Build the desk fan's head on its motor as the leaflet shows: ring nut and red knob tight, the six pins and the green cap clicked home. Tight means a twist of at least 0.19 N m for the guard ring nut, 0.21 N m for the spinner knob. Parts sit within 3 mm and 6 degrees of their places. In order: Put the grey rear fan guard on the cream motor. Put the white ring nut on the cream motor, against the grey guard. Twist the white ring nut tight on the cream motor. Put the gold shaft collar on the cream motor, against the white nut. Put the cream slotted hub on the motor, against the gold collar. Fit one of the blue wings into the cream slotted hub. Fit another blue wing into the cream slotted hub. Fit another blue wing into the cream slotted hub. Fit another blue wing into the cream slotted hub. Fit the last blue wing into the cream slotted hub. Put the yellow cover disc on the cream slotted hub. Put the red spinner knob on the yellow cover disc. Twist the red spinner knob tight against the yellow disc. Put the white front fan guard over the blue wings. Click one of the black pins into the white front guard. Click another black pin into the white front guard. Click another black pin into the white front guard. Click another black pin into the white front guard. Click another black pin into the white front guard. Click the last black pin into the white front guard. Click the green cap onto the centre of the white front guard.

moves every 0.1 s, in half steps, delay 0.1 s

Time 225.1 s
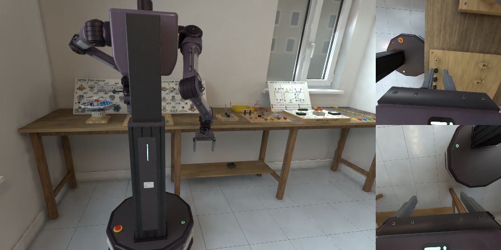C518 R530638534500600500401500487110e503529469 L407591570500600500487500599023e343482559

L519526495
L506516496
L501508498
hold
hold
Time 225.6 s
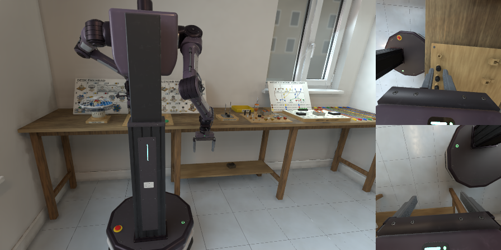C518 R530638534500600500401500487110e503529469 L411597570500600500487500599023e348488562

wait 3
L498500499
hold
hold
L499498497
hold
L499500497
L501508498
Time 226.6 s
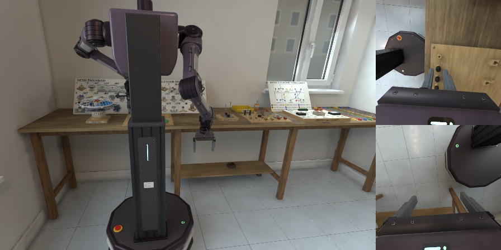C518 R530638534500600500401500487110e503529469 L410597570500600500487500599023e348488562

L501514498
L501518498
L498518499
L499512497
L501506498
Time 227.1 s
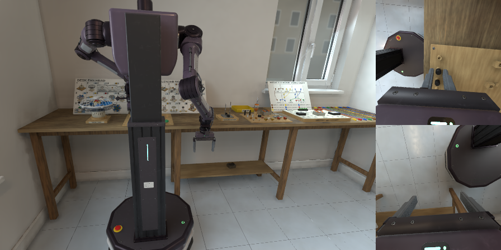C518 R530638534500600500401500487110e503529469 L410601570500600500487500599023e349490562

hold
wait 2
L500498500500500500477
hold
hold
L499500497
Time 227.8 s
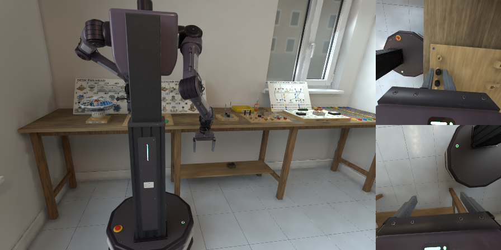C518 R530638534500600500401500487110e503529469 L410601570500600500487500599023e349490562

hold
hold
hold
hold
L501492498
L501482498
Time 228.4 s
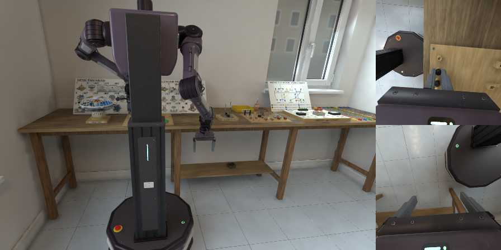C518 R530638534500600500401500487110e503529469 L410601570500600500487500599013e349490562

L501476498
L501472498
L499462497
L498454499e491470501
L491460505
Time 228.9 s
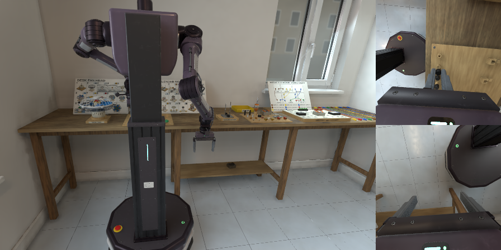C518 R530638534500600500401500487110e503529469 L410592570500600500487500599013e347485562

L479470513
L462468525
L441460538
L426452548
L418448553
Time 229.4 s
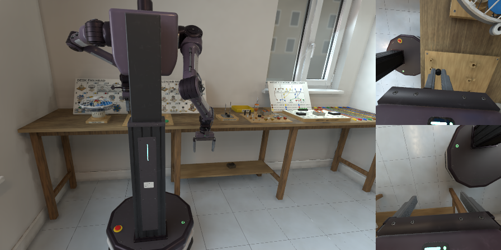C518 R530638534500600500401500487110e503529469 L400583577500600500487500599013e340479557

L417446555
L420448552e475466466
L432460545e484470476
L443474539
L456488527
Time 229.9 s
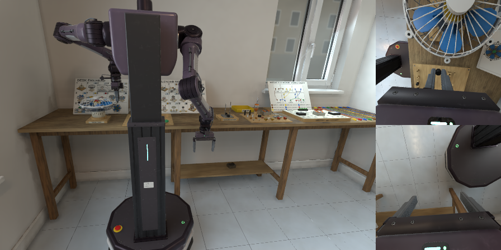C518 R530638534500600500401500487110e503529469 L378570592500600500487500599013e330469546

L471500518
L485508509
L497508501
hold
hold
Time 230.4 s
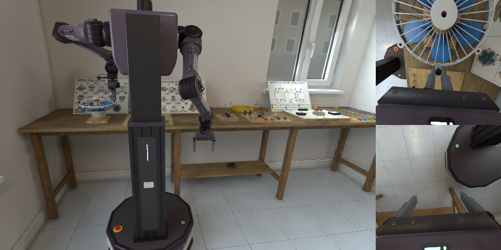C518 R530638534500600500401500487110e503529468 L373571595500600500487500599013e330469545

hold
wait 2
L501502498
L501506498
L503508499
L502506501
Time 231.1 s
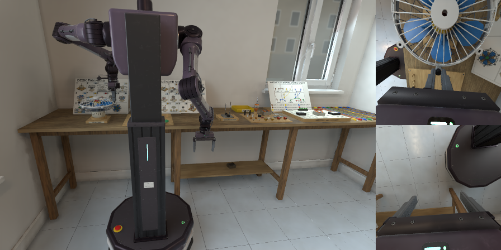C518 R530638534500600500401500487110e503529468 L373572595500600500487500599013e330469545

L500504500
L501504498
L502506496
L502510496
L502512496
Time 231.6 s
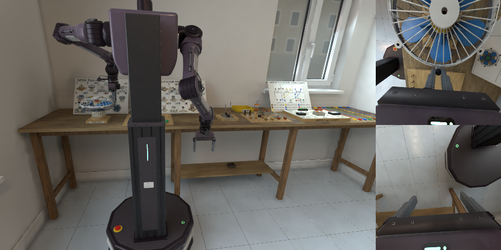C518 R530638534500600500401500487110e503529468 L373574595500600500487500599013e330470546

L501512498
L501512498
L501512498
hold
hold
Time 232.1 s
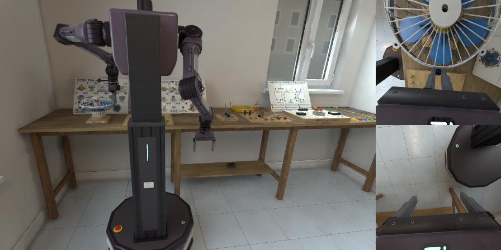C518 R530638534500600500401500487110e503529469 L373575595500600500487500599013e331471546

L502504496
L502500496
L502498496
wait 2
L501498498
hold
L501498498500500500514
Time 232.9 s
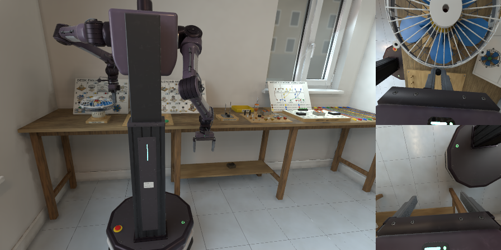C518 R530638534500600500401500487110e503529468 L374575595500600500487500599013e331471546

L501498498500500500509
hold
hold
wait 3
L503488499
L509478495
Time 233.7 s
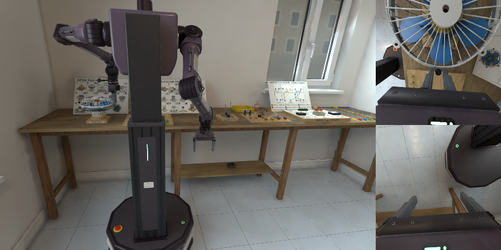C518 R530638534500600500401500487110e503529468 L373575595500600500487500599022e331471546

L528480485
L550490473
L570514462e519506527
L584536454e530518543
L591548451e537528547
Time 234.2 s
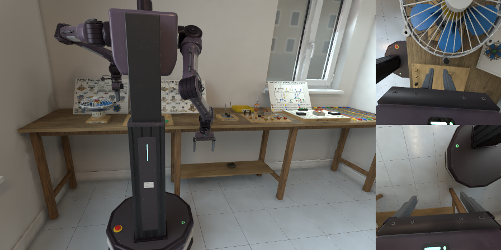C518 R530638534500600500401500487110e503529469 L383573590500600500487500599022e332471549

L594552450
L593554452
L589552452
L578544456
L564536466
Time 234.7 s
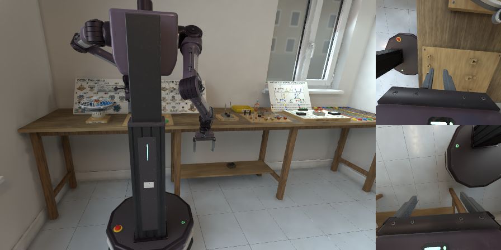C518 R530638534500600500401500487110e503529469 L408588577500600500487500599022e346482562

L544530477
L526526485
L510518491
L502510496
hold
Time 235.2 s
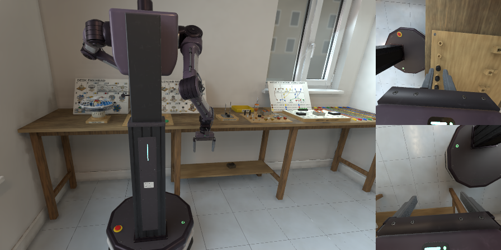C518 R530638534500600500401500487110e503529469 L419596571500600500487500599022e355490566

hold
L501500498
Le503494503
hold
hold
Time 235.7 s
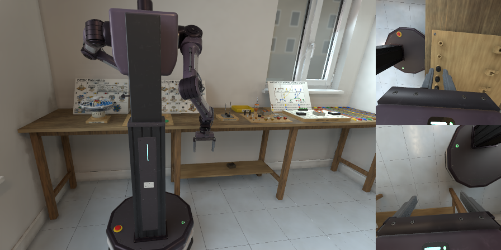C518 R530638534500600500401500487110e503529469 L419596571500600500487500599022e355490567

L499508497
L499516497
L499518497
L501516498
L500512500
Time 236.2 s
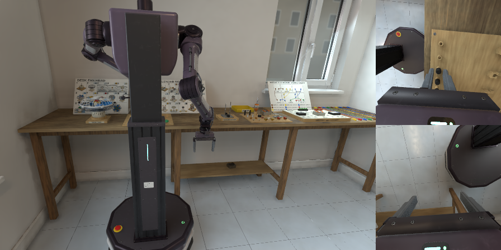C518 R530638534500600500401500487110e503529469 L419600571500600500487500599022e356491567

L500508500
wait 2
L499498497
hold
L499498497500498500478
hold
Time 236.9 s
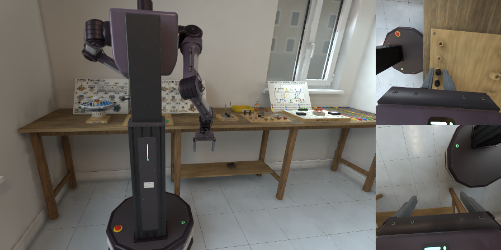C518 R530638534500600500401500487110e503529469 L419601571500600500487500599022e356492567

L501500498
hold
hold
hold
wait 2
L499490497
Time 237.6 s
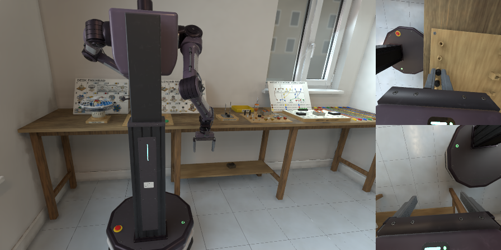C518 R530638534500600500401500487110e503529469 L419601571500600500486500599014e356492566

L499480497
L500474500
L500470500
L499462497
L494456498500504500500
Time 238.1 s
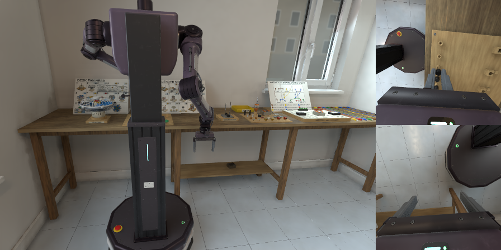C518 R530638534500600500401500487110e503529469 L419595571500600500486500599014e355490566

L480460496500516500500
L461470495500528500500e467466484
L434468492500544500500e449450471
L411460490500560500500e431446448
L399454489500570500500e417446427
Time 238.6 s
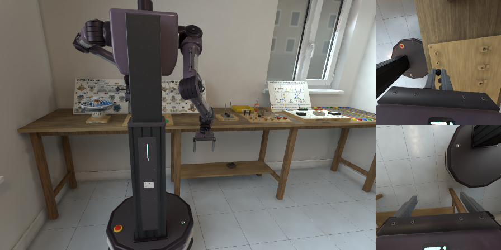C518 R530638534500600500401500487110e503529469 L408585570500600500514500599014e347480563

L391452488500576500500e417450408
L391452488500578500500e420472389
L391452488500578500500
L390450489499578502500
L390450489501580503500
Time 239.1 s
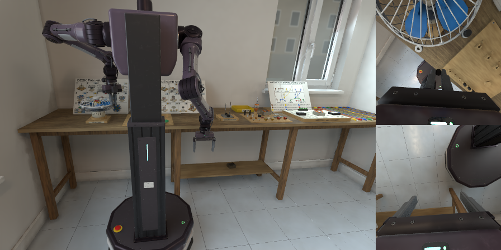C518 R530638534500600500401500487110e503529468 L378572567501600500575499566014e324470535

L391454488500580500500
L389460487499580502500
L390472489499580502500
L396486490499576502500
L414494493499562502500
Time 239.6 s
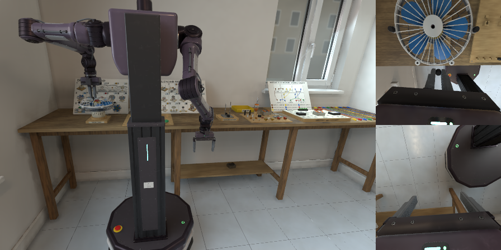C518 R530638534500600500401500487110e503529469 L348562565501600500600499497014e317472504

L438500494499546502500
L459516494501530503500
L476532496502520501500
L486538497500512500500
L492534499500508500500
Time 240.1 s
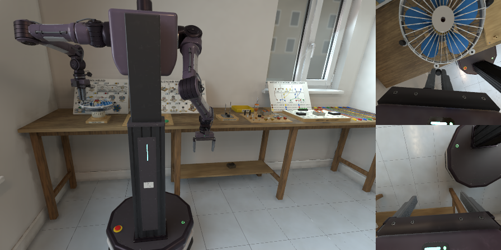C518 R530638534500600500401500487110e503529469 L333568563500600499593499463013e318475497

L498522499
L501510498
hold
L503500499
hold
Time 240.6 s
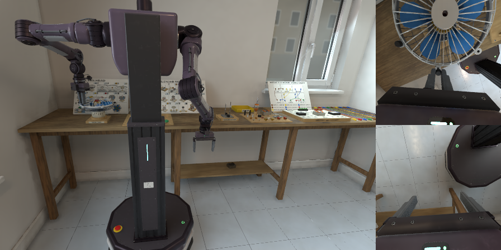C518 R530638534500600500401500487110e503529469 L333571563500600500592499462013e318475497

hold
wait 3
L505496498
hold
hold
hold
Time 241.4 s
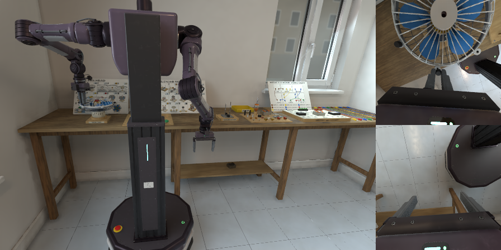C518 R530638534500600500401500487110e503529469 L333571564500600500592499462013e318475498

L501502498
L501506498
L501508498
L503506499
L503504499
L503504499
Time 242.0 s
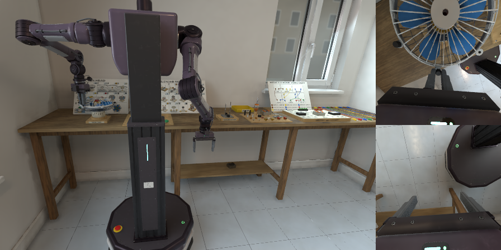C518 R530638534500600500401500487110e503529469 L333573564500600499592499462014e317475499

L503506499
L503508499
L503510499
L503512499
L501512498
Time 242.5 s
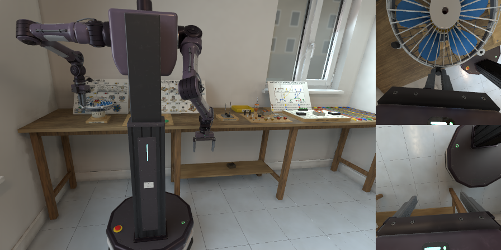C518 R530638534500600500401500487110e503529469 L333574564500600499592500462014e317475499

L501510498
hold
hold
L503504499
L503500499
L503498499
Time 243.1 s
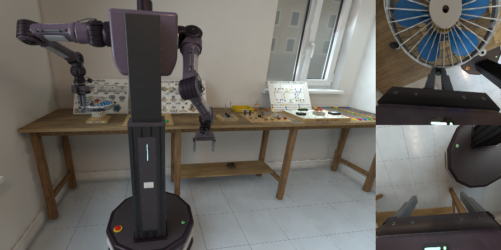C518 R530638534500600500401500487110e503529469 L333575564500600499592499462014e317475500

hold
hold
L503498499502500501515
L503498499502500501508
hold
hold
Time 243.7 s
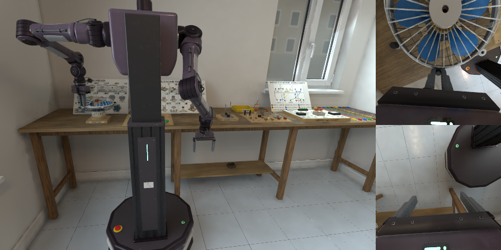C518 R530638534500600500401500487110e503529469 L333575564500600500592500462014e317475499

L501498498
hold
L501490498
L503478499
L507464499500496500500
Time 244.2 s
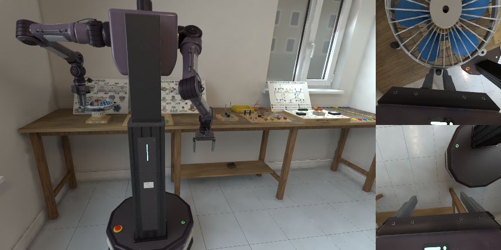C518 R530638534500600500401500487110e503529469 L333574564500600500592500462022e318475498

L513452499500494500504
L526458500500486500500
L540478501500476500500
L562492506499462502500
L586498507497446501497
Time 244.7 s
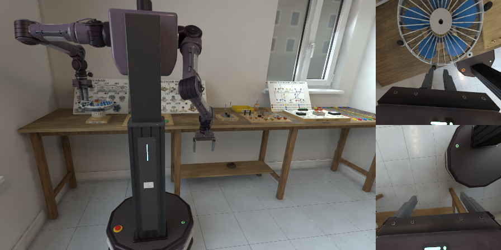C518 R530638534500600500401500487110e503529469 L338566564500600500596500473026e318475497

L600498509500438500500
L600500509500438500500
L591504505501442498500
L580514505501448498500
L582528506500448500500
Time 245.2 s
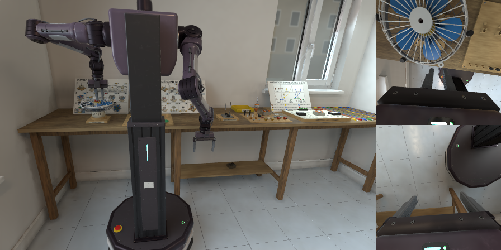C518 R530638534500600500401500487110e503529469 L363566566500600500597500526023e318472515

L594540508500440500500
L607544509500432500500e543514617
L613546510500428500500e559524619
L614546508502428501500e569536611
L612546507503428499500
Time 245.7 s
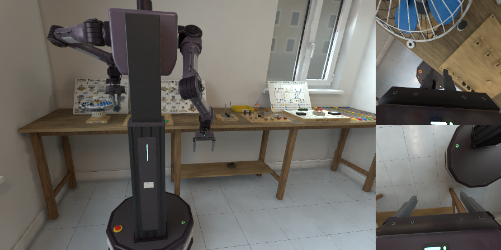C518 R530638534500600500401500487110e503529469 L389577569500600499567501575023e329475543

L609546508501430498500
L607546509500430500500
L598540508500438500500
L582532506501448498500
L559526505503462499500
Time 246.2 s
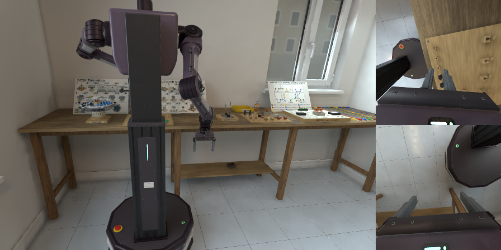C518 R530638534500600500401500487110e503529469 L421591572500600499504501600023e355493566

L536524502502476501500
L518520499500486500500
L505514498e507504503
L500508500
hold
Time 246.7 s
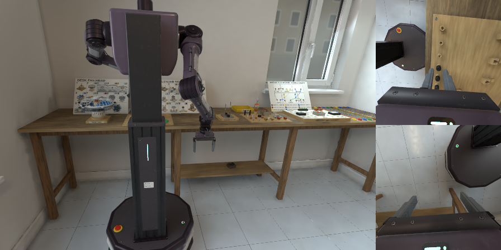C518 R530638534500600500401500487110e503529469 L428596572500600500487500599023e361497567

hold
hold
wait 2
L497500497
hold
hold
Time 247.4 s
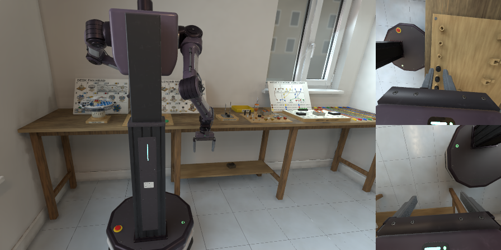C518 R530638534500600500401500487110e503529469 L428597572500600500487500599023e361497567

hold
L498506499
L498514499
L499518497
L499518497
L499514497
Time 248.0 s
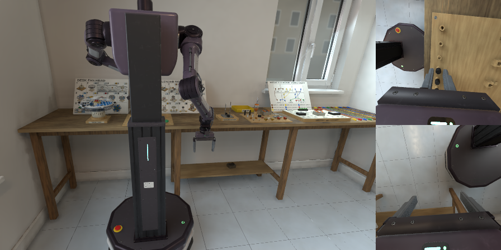C518 R530638534500600500401500487110e503529469 L427600572500600500487500599023e361498567

hold
L500502500
hold
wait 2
L499498497500498500477
hold
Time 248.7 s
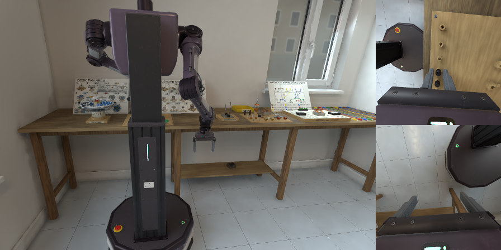C518 R530638534500600500401500487110e503529469 L427601572500600500487500599023e361499567

hold
hold
hold
hold
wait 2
L500490500
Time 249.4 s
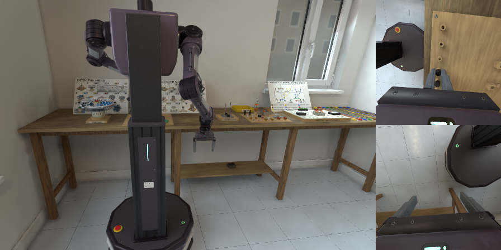C518 R530638534500600500401500487110e503529469 L427601572500600500486500599014e361499567

L500480500
L499474497
L499470497
L499460497
L497452501
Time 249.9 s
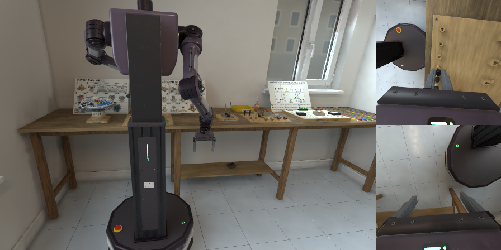C518 R530638534500600500401500487110e503529469 L427595572500600500486500599014e360497567

L483460510500494500500
L463472522500484500500
L438472535500476500500e451472478
L419466549500468500500e439460470
L408462555500462500500
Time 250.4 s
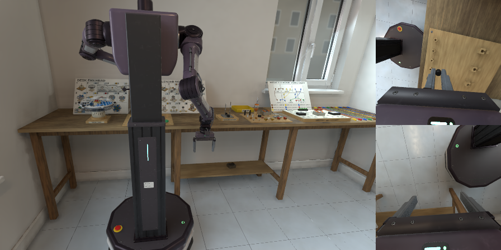C518 R530638534500600500401500487110e503529469 L417585579500600500473500596014e352491565

L402462559500458500500
L401460561500458500500
L402460559500460500500
L402460559502460501500e467466469
L402462559501460503500e478456480
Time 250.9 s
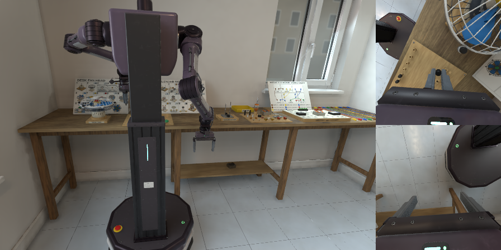C518 R530638534500600500401500487110e503529469 L391575595500600500438500579014e337482554

L401462561499458502500e486466486
L404466560500460500500e490478487
L413476553500464500500e498476499
L423488546499468502500e507480509
L438492540502474501500
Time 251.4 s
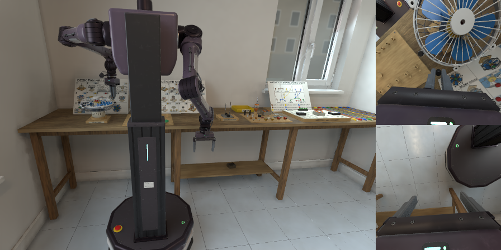C518 R530638534500600500401500487110e503530468 L363567613500600499412501548014e334472551

L454498529502480501500
L472514516501486503500
L486524507
L495522502500498500500
L500512500
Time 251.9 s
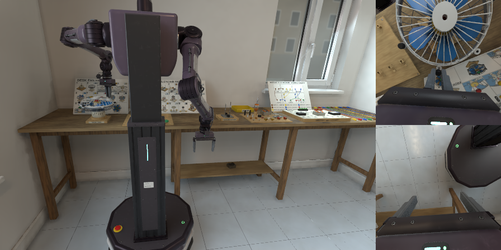C518 R530638534500600500401500487110e503530468 L355570618500600500408500538014e335474552

L503504499
hold
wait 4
L503498497
hold
hold
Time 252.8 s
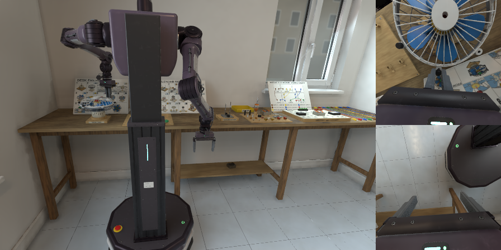C518 R530638534500600500401500487110e503530468 L356571618500600500408500538014e335475552

hold
L501500498
L500504500
L500508500
L501506498
L502504496
